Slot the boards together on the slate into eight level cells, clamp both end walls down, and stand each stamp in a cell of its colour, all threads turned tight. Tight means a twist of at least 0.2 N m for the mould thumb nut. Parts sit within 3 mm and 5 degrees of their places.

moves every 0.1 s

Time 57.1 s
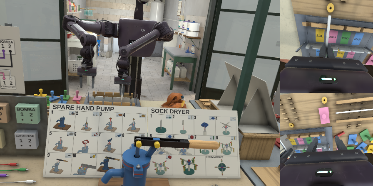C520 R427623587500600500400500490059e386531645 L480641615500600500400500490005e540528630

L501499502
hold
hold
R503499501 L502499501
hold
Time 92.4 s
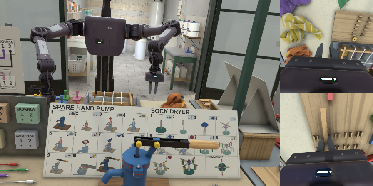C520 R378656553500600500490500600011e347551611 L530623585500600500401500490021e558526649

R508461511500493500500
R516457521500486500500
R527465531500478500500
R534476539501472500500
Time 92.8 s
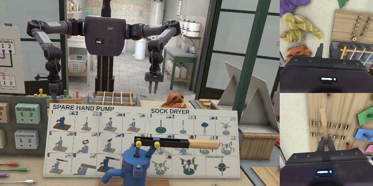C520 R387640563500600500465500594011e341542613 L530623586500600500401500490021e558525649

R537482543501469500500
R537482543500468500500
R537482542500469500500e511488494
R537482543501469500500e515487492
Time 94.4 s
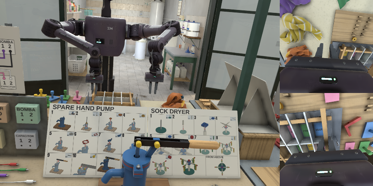C520 R434641611500600500400500490011e370537602 L530623585500600500401500490021e558526648

hold
hold
R498505500
R498510500
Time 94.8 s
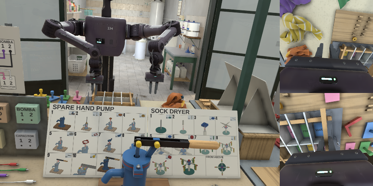C520 R434643611500600500400500490011e370538602 L530623586500600500401500490021e558526648

R498513501
R499514501
R499513501
R499511501
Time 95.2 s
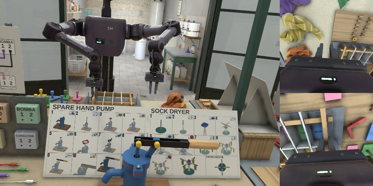C520 R434649611500600500400500490011e371542601 L530623586500600500401500490021e558526648

R499510501
R499511501
R499511501
R499509501
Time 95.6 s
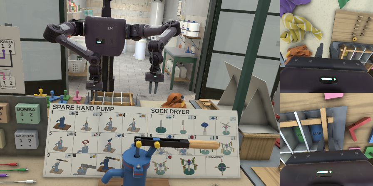C520 R434654611500600500400500490011e372545601 L530623586500600500401500490021e558526648

R499505501
R499502501
hold
hold
R499502501500500500516
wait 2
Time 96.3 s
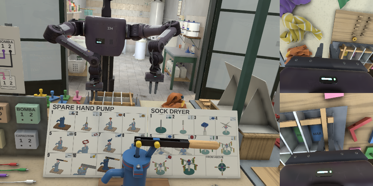C520 R434654611500600500400500490011e372546601 L530623586500600500401500490021e558526648

hold
hold
hold
hold
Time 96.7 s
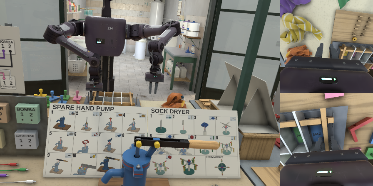C520 R434655611500600500400500490027e372546601 L530623586500600500401500490021e558526648

hold
R499492501
R499479500
R497464500
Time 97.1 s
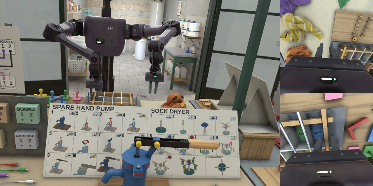C520 R434649611500600500400500490027e371544601 L530623586500600500401500490021e558526648

R493452501
R479457502500492500500
R458474502500479500500
R445491502500471500500
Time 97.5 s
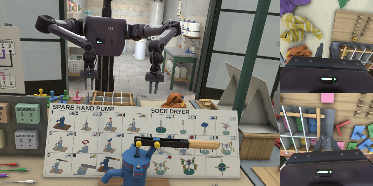C520 R425634611500600499403500476027e358533605 L531623586499600500401500490021e558526648

R442503502501470500500
R455520502501477500500e465504517
R477539502500489501500e491518503
R492544501500497501500e504527495
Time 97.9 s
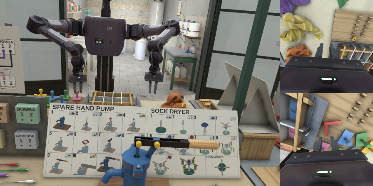C520 R406646613500600500416500445027e343535612 L530623586500600500401500490021e558526648

R499536501e502528497
R499522501e500520500
Re501509501
R499500501
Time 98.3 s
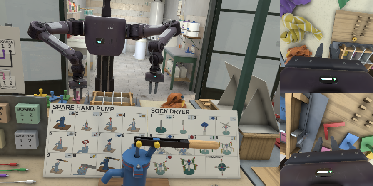C520 R406654613500600501416500445027e344543612 L530623586500600500401500490021e558525648

hold
hold
R500511500
R500521500
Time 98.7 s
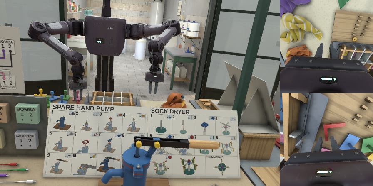C520 R406657613500600500416500445027e344545612 L530623586500600500401500490021e558525648

R499524501
R499520501499500500473e503516500
R499512502e501512501
hold
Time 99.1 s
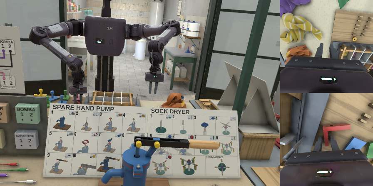C520 R406664613500600500416500445027e346551611 L530623586500600500401500490021e558526648

hold
hold
hold
R499497500 L497498502500500501521
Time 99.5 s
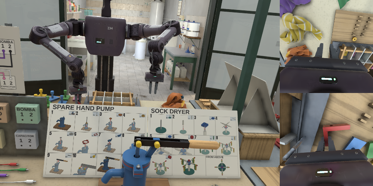C520 R406664613500600500416500445011e345551611 L530623586500600500401500490021e558525648

R500487500 L484494504499500505500
R503475500500498498500 L468489506498500510500
R511466499501490493500 L452484509498500515500
R519463497501482487500 L441480511497500519500
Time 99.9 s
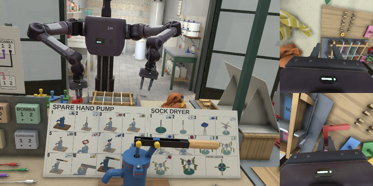C520 R409653612507600501423506437011e342546613 L514618589482598498402482490042e561527652

R528465494499475481500 L436479512497500520500e506504511
R534468492497469476500 L435478512497500521500e505505509
R537469491494467474500 L436477511497500521500e505508508
R538468490490469474500 L436477511497500522500e505509507
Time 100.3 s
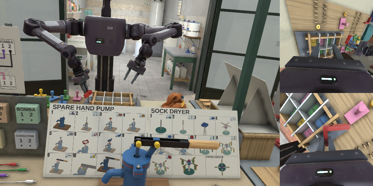C520 R424638607540592504464519409011e333540620 L486609595453588495413452491042e564529657

R537468490488470473500 L436478511497500522500e501510502
R536468490486472473500 L438480510497500521500e500510498
R529473492487478478500 L445493507497500516500e495509488
R521480495489485484500 L454507503498500510500e492510479
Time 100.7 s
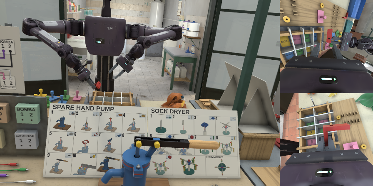C520 R438626603567574507506504400011e329541624 L461603599431573493428431493042e564533656

R511489498494493490500 L465516500
R503497500498498496500 L476518498
L488511499
hold
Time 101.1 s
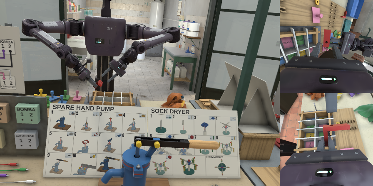C520 R440624602571570507510500400011e328542625 L453609599430571493429430493042e560536648

hold
hold
hold
hold
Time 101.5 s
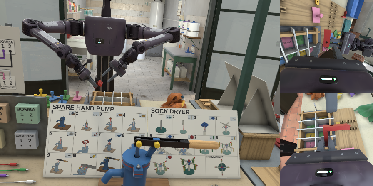C520 R440624602570571507510500400011e328542625 L453609599430571493430429493042e560536648

L499500500
L498500501
L499500501
hold
hold
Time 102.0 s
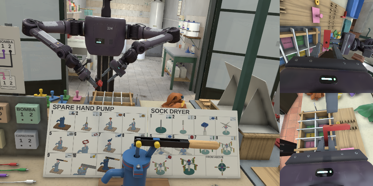C520 R440624602570571507510500400011e328542625 L453610599430571493430429493042e559536647

L491508500
L482517499501501500500
L480519499
L482516499
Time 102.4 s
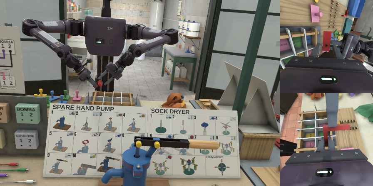C520 R440624602570571507510500400011e328542625 L448614599430571494429429493042e555539641

L489509500
hold
L501500502
L501500502500500500460
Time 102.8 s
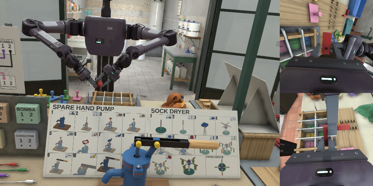C520 R440624602570571507510500400011e328542625 L444618598430571494429430493042e553541639

L501499501500500500460
L500499501500500500460
R500499501 L500499501500500500463
hold
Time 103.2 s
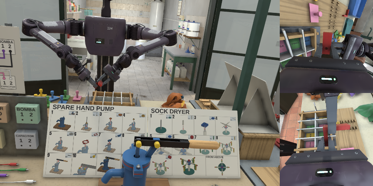C520 R440624602570571507510500400011e328542625 L444618598430571494429430493026e553541639

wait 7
L500500502
hold
hold
R500499501500500500516
hold
hold
hold
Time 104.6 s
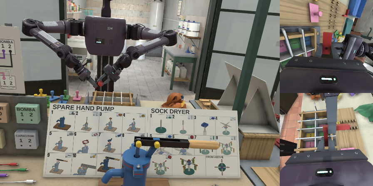C520 R440624602570571507510500400017e328541625 L444618599430571494429429493026e554541639

hold
hold
R494494500
R484484499
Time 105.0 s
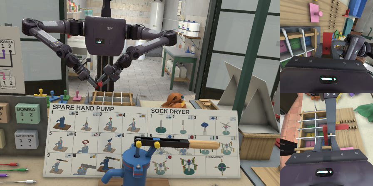C520 R438623602570571507510500400027e327541626 L444618598430571494429430493026e553541639

R470483492503503503500 L496500504505494497500
R456494481508510508500 L488503508515483491500e484494480
R449506472512515512500 L482506510522474487500
R447514468513518514500 L480509511525469484500
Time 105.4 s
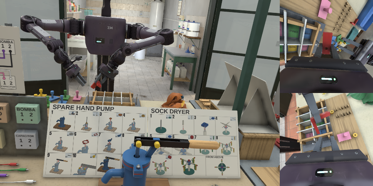C520 R421620595564577506496511401027e321537634 L440620601440580494427443463026e547539632

R447519466513520514500e500499500 L480509512524466483500e455494462
R448519465512521515500e505496494 L481507513521464483500e448493464
R448518467511522515500e508495491 L481506514518462482500
R449517468510522515500 L482506514515461482500
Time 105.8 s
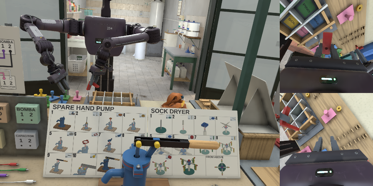C520 R394630579546588504457527414027e322536633 L430624607471596498456485412026e524537617

R448518468509522515500 L483507513512460481500
R448518467508523515500 L485507512509459481500e433491485
R449518466507524515500 L487509510505467484500e438480493
R449518466505524514500 L490513507502481491500e459490498
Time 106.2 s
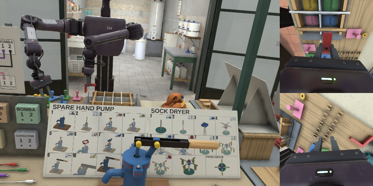C520 R370638564529596503425524439027e326536627 L423629612498600499505500400026e496533612

R449517467504524514500 L495512506501491497500e479501500
R450517467503524514500 Le493503500
R450517466501525515500
R450517467500525514500e531523478
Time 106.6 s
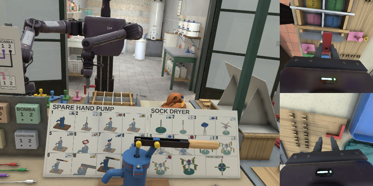C520 R346646550509600501404509473027e335540618 L423631613499600500510500400026e491533612

R458518474499521511500e531527480
R473520484499513507500e530527484
R487516492499506504500
hold
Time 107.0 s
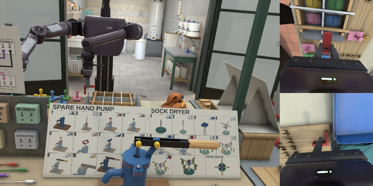C520 R335654544501600501400501490027e345550611 L422631613499600500510500400026e491533612

hold
hold
hold
hold
hold
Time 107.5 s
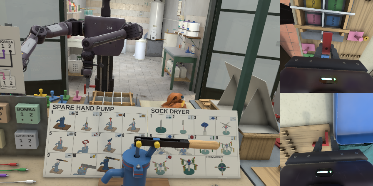C520 R335654543501600500400501490027e346550611 L422631613499600500510500400026e491533612

R502499504
hold
hold
hold
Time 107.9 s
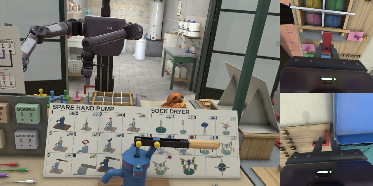C520 R336654544500600500400500490027e345550612 L422631613499600500510500400026e491533612

hold
L500505506500500499500
L499511511
L499513513
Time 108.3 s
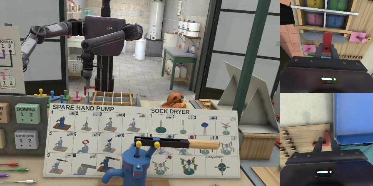C520 R336654544501600500400501490027e345550612 L422635615500600500510500400026e489535612

L500513512
L501512508
L501511504
L500508502
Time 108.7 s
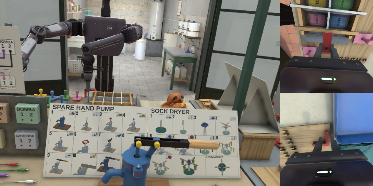C520 R336654544500600500400500490027e345550612 L422640618500600500510500400026e488539612

L500505501
L501504501
L501504502
L501504502
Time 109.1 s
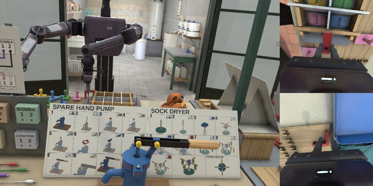C520 R336654544500600500400500490027e345550612 L422642618500600500510500400026e488540612

L501504501
L501503501
hold
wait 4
L502498501
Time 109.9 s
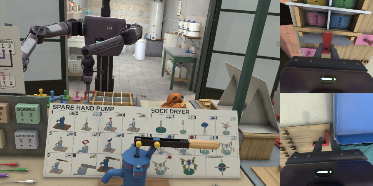C520 R336654544500600500400500490027e345550612 L422644618500600500510500400026e487541612

hold
hold
hold
L501505501
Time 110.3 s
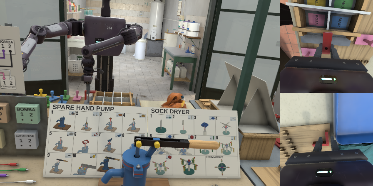C520 R336654544500600500400500490027e345550612 L422643618500600500510500400026e488541612

L501511501
L501512502
L500509501
L501506501
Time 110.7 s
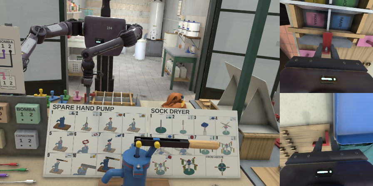C520 R336654544500600500400500490027e345550612 L422649618500600500510500400026e487544612

L501504502
L501502502
L501501501500500500515
hold
hold
